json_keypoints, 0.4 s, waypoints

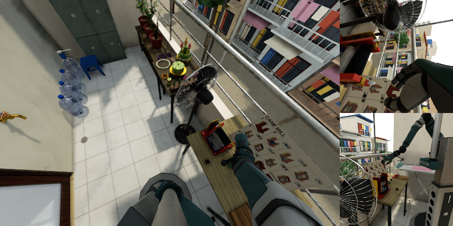R 138 583 269, 49 40 -78, -50 86 12, 32, tips 15 23 124, 21 70 126, 5 70 125. Base. Head 125 61. Camera -98 227 895, -28 40 -87, 82 57 0
{"arm": {"points": [79.5, 535.5, 362.4, 151.4, 561.0, 266.1, 125.4, 605.5, 272.6], "thumb": [14.9, 23.1, 124.4], "index": [21.2, 70.2, 125.7], "middle": [4.5, 69.9, 125.2]}, "base": [0.0, 0.0, 0.000], "head": [2.182, 1.064]}

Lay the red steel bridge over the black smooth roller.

{"arm": {"points": [218.8, 498.5, 367.6, 277.5, 491.4, 259.9, 270.5, 542.6, 265.3], "thumb": [15.1, 22.9, 124.4], "index": [21.1, 69.8, 125.7], "middle": [4.6, 69.9, 125.1]}, "head": [2.180, 1.064]}
